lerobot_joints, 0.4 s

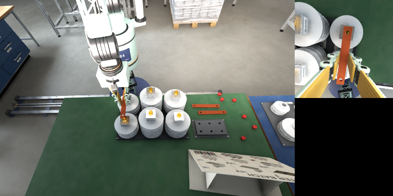R joints 9 34 128 -1 19 11, 613 -93 209, 0 0 -100, -33 -94 0, 23. Torso joints 202. Base. Camera 1078 -78 852, -56 14 -82, 32 94 -6
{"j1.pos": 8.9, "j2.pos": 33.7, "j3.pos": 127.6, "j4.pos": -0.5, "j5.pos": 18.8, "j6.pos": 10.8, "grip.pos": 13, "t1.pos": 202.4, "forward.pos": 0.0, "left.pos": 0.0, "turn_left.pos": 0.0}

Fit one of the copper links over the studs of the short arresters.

{"j1.pos": 8.9, "j2.pos": 34.2, "j3.pos": 127.7, "j4.pos": -0.6, "j5.pos": 18.2, "j6.pos": 10.8, "grip.pos": 0, "t1.pos": 202.4, "forward.pos": 0.0, "left.pos": 0.1, "turn_left.pos": 0.0}
